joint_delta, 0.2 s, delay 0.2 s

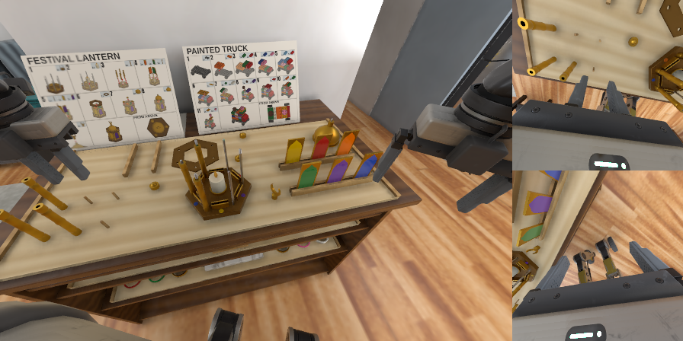R joints 112 56 -96 121 -73 94 -97, 359 -203 193, 0 0 -100, -31 -95 0, 110. L joints 117 100 -98 125 -83 107 -129, 278 412 171, 0 -1 -100, 42 -91 1, 36. Torso joints 354. Base. Head 12 46. Camera 119 17 428, 68 14 -72, 21 -98 0

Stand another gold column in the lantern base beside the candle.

R499500499500499499500500 L399639580501462491353500 T501 B500500500 E500500
